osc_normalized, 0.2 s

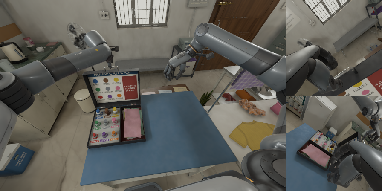R 561 -273 402, 0 0 -100, 13 99 0, 25, tips 17 26 124, 25 68 125, 6 68 125, -13 40 66. L 796 69 396, 12 -1 -99, -99 6 -12, 37, tips 17 -20 124, 26 -74 125, 6 -73 125, -13 -40 66. Base. Head -11 46. Camera 129 -17 749, 68 -14 -72, -20 -98 0

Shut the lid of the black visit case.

[0.000, 0.000, 0.000, 0.000, 0.000, 0.000, 0.47, 0.000, 0.000, 0.000, 0.000, 0.000, 0.000, 0.000, 0.000, 0.000, 0.000, 0.000, 0.000, 0.015, -0.004, -0.123, 0.000, 0.000, 0.000, 0.23, 0.000, 0.000, 0.000, 0.000, 0.000, 0.000, 0.000, 0.000, 0.000, 0.000, 0.000, 0.000, 0.000, 0.000, 0.000, 0.000, 0.000]
